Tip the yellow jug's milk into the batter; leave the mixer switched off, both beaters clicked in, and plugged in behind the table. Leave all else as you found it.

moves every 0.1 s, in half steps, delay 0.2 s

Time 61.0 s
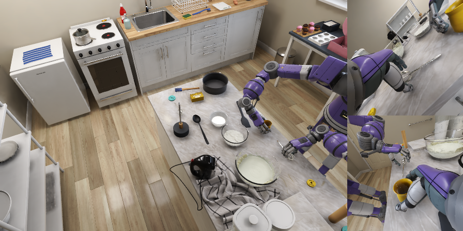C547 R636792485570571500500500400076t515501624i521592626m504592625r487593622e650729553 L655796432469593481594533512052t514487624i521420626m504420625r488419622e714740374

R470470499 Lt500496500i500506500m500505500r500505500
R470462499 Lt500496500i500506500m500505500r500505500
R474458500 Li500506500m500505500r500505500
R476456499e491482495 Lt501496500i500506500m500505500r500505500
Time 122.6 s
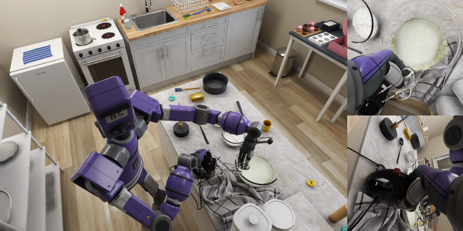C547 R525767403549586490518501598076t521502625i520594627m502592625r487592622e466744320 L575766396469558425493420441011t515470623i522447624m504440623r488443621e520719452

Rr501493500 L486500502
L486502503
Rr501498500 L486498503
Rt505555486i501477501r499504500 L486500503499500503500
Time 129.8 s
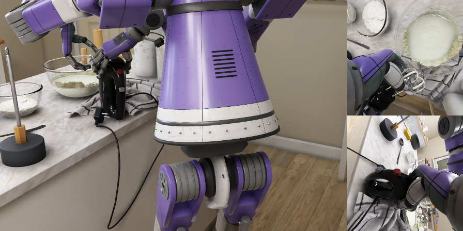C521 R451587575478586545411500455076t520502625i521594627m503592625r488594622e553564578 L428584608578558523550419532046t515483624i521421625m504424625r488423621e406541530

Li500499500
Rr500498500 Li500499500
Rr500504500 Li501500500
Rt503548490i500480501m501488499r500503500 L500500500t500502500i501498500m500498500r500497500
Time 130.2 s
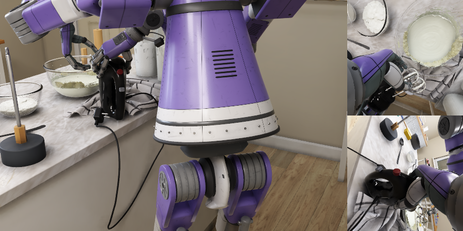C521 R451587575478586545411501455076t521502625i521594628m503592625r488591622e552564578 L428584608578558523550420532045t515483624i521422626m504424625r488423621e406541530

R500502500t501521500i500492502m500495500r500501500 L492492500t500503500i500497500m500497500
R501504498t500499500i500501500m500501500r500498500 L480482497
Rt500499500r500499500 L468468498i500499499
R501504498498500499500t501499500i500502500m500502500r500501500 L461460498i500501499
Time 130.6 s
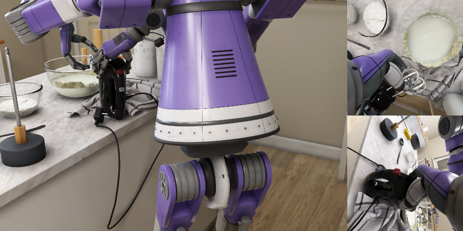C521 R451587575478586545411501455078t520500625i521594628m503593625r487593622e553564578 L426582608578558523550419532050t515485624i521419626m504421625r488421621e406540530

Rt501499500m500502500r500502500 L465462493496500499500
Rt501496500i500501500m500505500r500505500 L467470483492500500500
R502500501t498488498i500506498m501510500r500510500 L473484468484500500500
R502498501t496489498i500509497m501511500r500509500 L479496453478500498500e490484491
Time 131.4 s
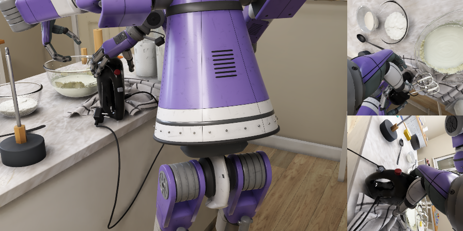C521 R452584573478587545411500455096t517487623i521608624m504606625r487606622e552563578 L414574595579560512549427548050t515486624i521420625m504421625r488421621e402532527

R533438476494502509500i500497501 L482508442471500499500e489476489
R553448487488506515500 L482508443471498499500e490478489
R577468508480510528500 L484506444473498499500e492482490
R597490526473514538500 L484508444474500497500e492478490
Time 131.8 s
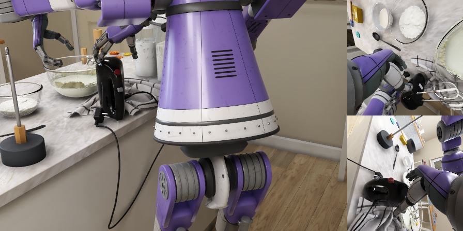C521 R459572568473587542410493457096t516488623i521606624m504606625r487607622e557562580 L410576582580560500547438563050t515486624i521420625m504421625r488421621e399527524

R609504535469516546500 L491504463482500499500e495480495
R613512536469516546500 L496502482
R613518536477516539500
R607530534484518529500
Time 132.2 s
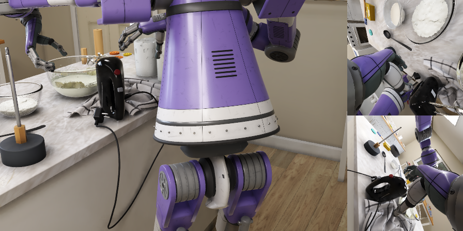C521 R480571573451582528414458471096t516488623i521606624m504606625r487607622e593567568 L408577573580559493546446571050t515486624i521420625m504421625r488421621e398523522

R605546534493520517500
R601560531503520503500
R601570527510520494500
R602572527511520490500
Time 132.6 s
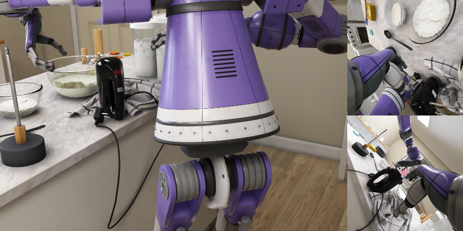C521 R502579580444577530418445485096t515488623i521606624m504606625r487607622e620554552 L408577573580560493546446570050t515486624i521420625m504421625r488421621e398523522

R602572527511520490500
R599570526510520492500
R601574527508522492500
R598572528508522492500
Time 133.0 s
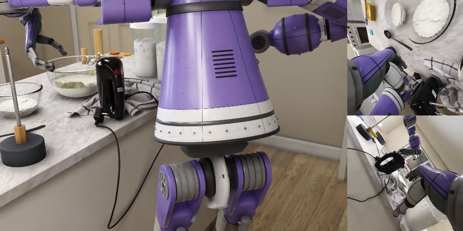C521 R524594586453577544413451494096t515488623i521606624m504606625r487607622e631542542 L408577573580560493546446570050t515486624i521420625m504421625r488421621e398523522

R599572526510520492500
R597570526510520492500
R566546517506514493500
R527520509
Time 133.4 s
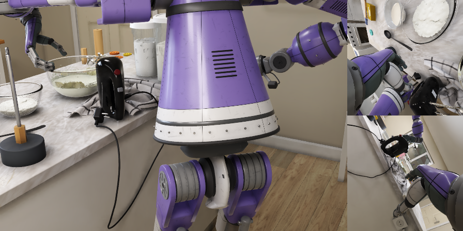C521 R545609592464575555411455503096t515488623i521606624m504606625r487607622e635539535 L408577573580560493546446570050t515486624i521420625m504421625r488421621e398523522

hold
hold
hold
hold
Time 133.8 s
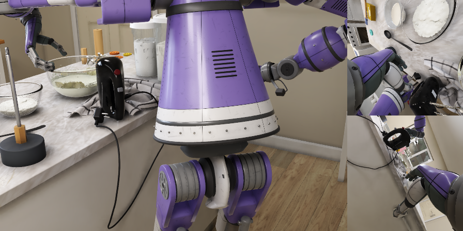C521 R549612593467575557410457505096t515488623i521606624m504606625r487607622e635539534 L408577573580560493546446570050t515486624i521420625m504421625r488421621e398523522

hold
hold
hold
hold
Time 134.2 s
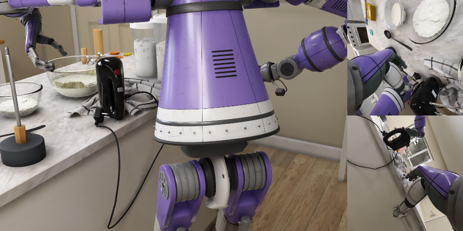C521 R548612593467575557410457505096t515488623i521606624m504606625r487607622e635539534 L408577573580560493546446570050t515486624i521420625m504421625r488421621e398523522

hold
hold
hold
hold
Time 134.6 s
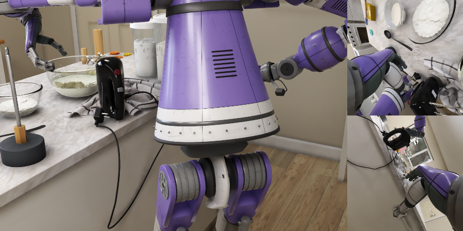C521 R548612593467575557410457505096t515488623i521606624m504606625r487607622e635539534 L408577573580560493546446570050t515486624i521420625m504421625r488421621e398523522

hold
hold
hold
hold
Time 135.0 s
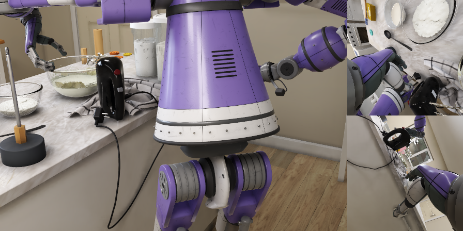C521 R548612593467575557410457505096t515488623i521606624m504606625r487607622e635539534 L408577573580560493546446570050t515486624i521420625m504421625r488421621e398523522

hold
hold
hold
hold
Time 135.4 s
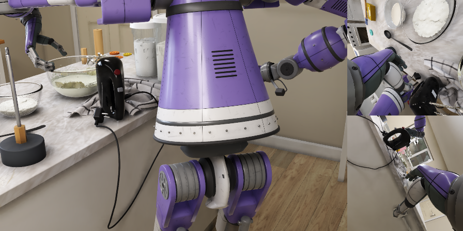C521 R548612593467575557410457505096t515488623i521606624m504606625r487607622e635539534 L408577573580560493546446570050t515486624i521420625m504421625r488421621e398523522

hold
hold
hold
hold
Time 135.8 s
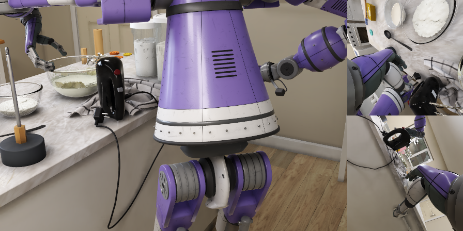C521 R548612593467575557410457505096t515488623i521606624m504606625r487607622e635539534 L408577573580560493546446570050t515486624i521420625m504421625r488421621e398523522

hold
hold
hold
hold
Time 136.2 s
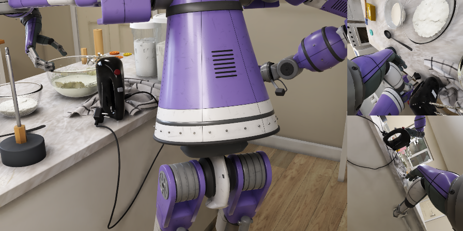C521 R548612593467575557410457505096t515488623i521606624m504606625r487607622e635539534 L408577573580560493546446570050t515486624i521420625m504421625r488421621e398523522

hold
hold
hold
hold
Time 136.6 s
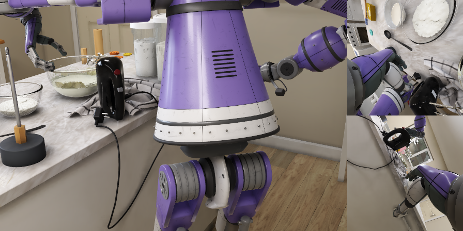C521 R548612593467575557410457505096t515488623i521606624m504606625r487607622e635539534 L408577573580560493546446570050t515486624i521420625m504421625r488421621e398523522

hold
hold
hold
hold
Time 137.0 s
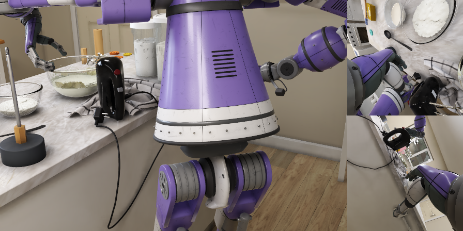C521 R548612593467575557410457505096t515488623i521606624m504606625r487607622e635539534 L408577573580560493546446570050t515486624i521420625m504421625r488421621e398523522

B501497503
B502492508
B503485514
R504502501 L503500503 B505479520
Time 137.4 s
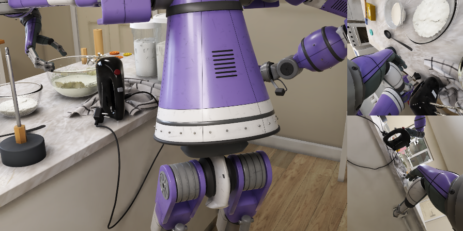C521 R548611594467575557410457505096t515488623i521606624m504606625r487607622e636539536 L408577573580559494546446571050t515486624i521420625m504421625r488421621e399523522

B506474525
B507470529
B508468532
B509465534
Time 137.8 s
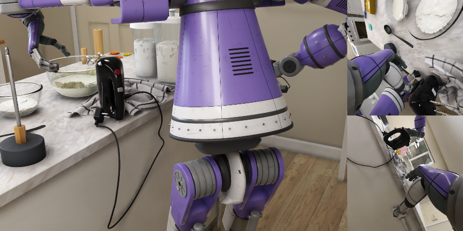C521 R551612601463575554410457498096t515488623i521606624m504606625r487607622e642539549 L413577571580560499541446574050t515486624i521420625m504421625r488421621e407523519

B509465534
B509465534
B508467533
B507469530
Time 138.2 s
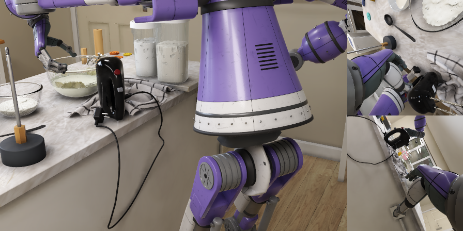C521 R554612612457575550411457489096t515488623i521606624m504606625r487607622e649539570 L419577568580560507533446578050t515486624i521420625m504421625r488421621e418523516

B506472527
B505478522
B504483517
B503489511
